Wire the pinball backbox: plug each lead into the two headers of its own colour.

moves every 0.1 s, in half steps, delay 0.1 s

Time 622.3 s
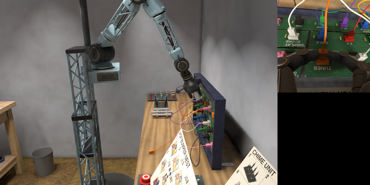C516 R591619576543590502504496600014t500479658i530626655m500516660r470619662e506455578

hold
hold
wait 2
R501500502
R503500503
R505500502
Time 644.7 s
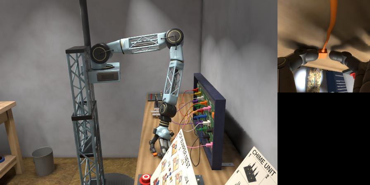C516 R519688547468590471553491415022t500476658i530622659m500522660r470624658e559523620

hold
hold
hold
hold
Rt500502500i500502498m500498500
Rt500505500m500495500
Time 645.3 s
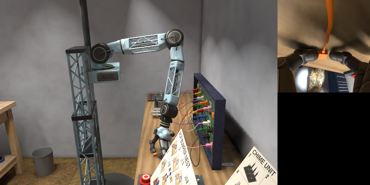C516 R519688547467590472552493415022t500476658i530622659m500522660r470624658e559524619

Rt500505500
Rt500504500i500503497m500495500
Rt500500499i500502498m500498498
Rt500501499i500499501m500495497r500497503
Rt500501498i500495504r500493506
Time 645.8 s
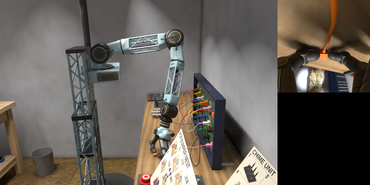C516 R519688547467590472552493415017t500479658i530621660m500519660r470624658e559524619

Rt500503498i500493505m500495498r500491507
Ri500492506r500492507
Rt500503499i500492506r500493505
Ri500492506r500492505
hold
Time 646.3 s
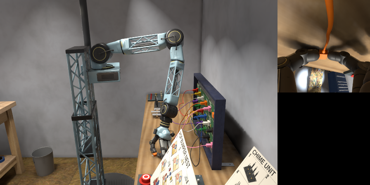C516 R519688547468590472552492415016t500479657i530618663m500518660r470613667e559523619

R498502501503500501500i500492506r500494504
Rr500493504
hold
hold
R501498502t500504499m500494498
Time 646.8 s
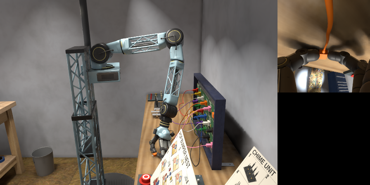C516 R519688547468590471552491415016t500479658i530616664m500518660r470603673e559523618

R501492502t500507497i500494504m500489495
R503476501503496503500t500510495i500493505m500485492r500498501
R503462501506490504500i500493505r500496502
R498448496512478502500t500510495i500493505m500485493r500495502e481430465
R491442493517464499500i500495503r500495502e460400415
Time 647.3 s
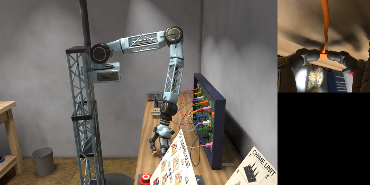C516 R519682548468591473556495418014t500480658i530609670m500517659r470600674e557515616

R486438488520452496500i500499500e441382380
R484440487522446495500r500498501
R486438487521442498500i500498501
R489436485521440498500i500495503
R494434485520436496500
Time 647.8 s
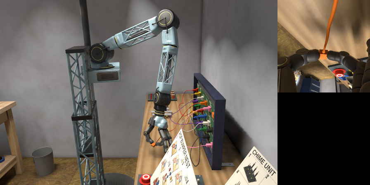C516 R516667545482596477587505450014t500480658i530605672m500517659r470595676e539487589

R497432484517436493500
R501434482514436492500
R504434483512436493500
R504434483510436492500
R504434483510436492500
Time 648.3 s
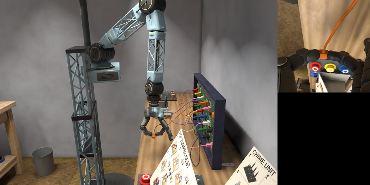C516 R516650541498599484600503506014t500480658i530601674m500517659r470595676e514466571

R504438483507440491500
R504444483504444490500
R505448485502446490500
R509452485501450491500
R513456486498452490500
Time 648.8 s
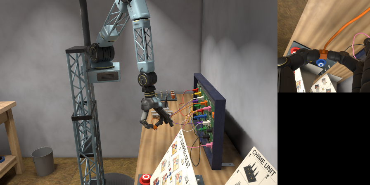C516 R517635537513599490584495554014t500480658i530601674m500517659r470595676e488453562

R522460486497450488500
R534462483496444486500
R546464481494440485500
R554464479493438483500
R558466482490438482500e404522447
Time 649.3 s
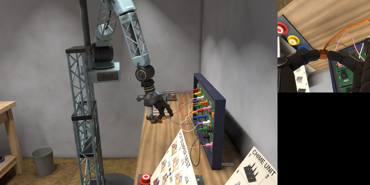C516 R525625533526596495548492587014t500480658i530601674m500517659r470595676e466451553

R561468481490440481500e410530447
R569476484490446481500e422542444
R578486484491460480500e442554440
R590498486496474480500e477560445
R598508491499488487500e524550464
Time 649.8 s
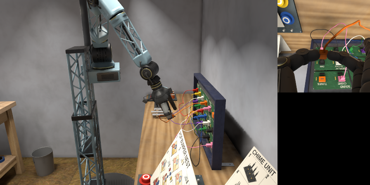C516 R543618529541591502504496600014t500480658i530601674m500517659r470595676e451461540

R597514494500496496500e558538482
R588512498e565528494
R575508497e558520497
R561506496e548516499
R549504497e538512502
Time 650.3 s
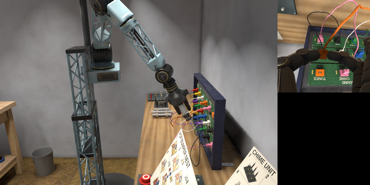C516 R564621527544590504500496600014t500480658i530601674m500517659r470595676e464468537

R532504499e525508503
R517502499t500511494i500499500m500486494r500499500e514504503
Re505500502
hold
Ri500497501m500485493
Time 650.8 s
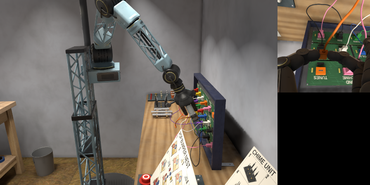C516 R570621527544590503501496600014t500480658i530599674m500517660r470594676e468470537

hold
Rt500510494i500510494r500509496
Ri500510495r500510495
Ri500510494r500510495
Ri500510494r500510494
Ri500509494r500510494
